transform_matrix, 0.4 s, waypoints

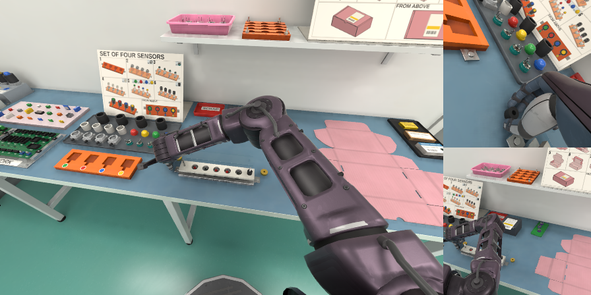R 556 90 13, 0 0 -100, 99 16 0, 16, tips 13 25 105, 21 53 106, 5 54 105, -9 35 48, -18 35 43. Base. Head -12 46. Camera 130 -18 515, 68 -14 -72, -21 -98 0
matrix: -0.164 0.986 0.004 0.556 0.987 0.164 0.002 0.090 0.001 0.004 -1.000 0.013; gripper: 0.016; thumb: 0.013 0.025 0.105; index: 0.021 0.053 0.106; middle: 0.005 0.054 0.105; ring: -0.009 0.035 0.048; little: -0.018 0.035 0.043
base: 0.000 0.000 0.000
head: -0.209 0.803

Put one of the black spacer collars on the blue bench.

matrix: -0.163 0.987 0.002 0.555 0.987 0.163 0.000 0.089 0.000 0.002 -1.000 0.028; gripper: 0.031; thumb: 0.012 0.019 0.105; index: 0.019 0.063 0.104; middle: 0.005 0.060 0.105; ring: -0.009 0.034 0.053; little: -0.017 0.032 0.048
